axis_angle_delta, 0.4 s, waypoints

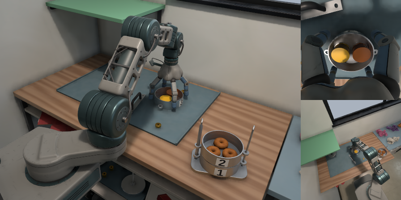R 655 -50 49, 0 0 -100, 72 -69 0, 150, tips 0 -85 157, 84 0 158, 0 84 158, -84 0 158. Base. Camera -223 -524 667, 70 46 -55, 56 -83 2

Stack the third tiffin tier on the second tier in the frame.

position: 0.0 0.0 -0.7; rotation: 0.35 -0.93 -0.11 0.2; gripper: 15.0; thumb: 0.0 0.1 0.1; index: 0.0 0.0 0.0; middle: 0.0 0.0 0.0; ring: 0.0 0.0 0.0
base: 0.0 0.0 0.0
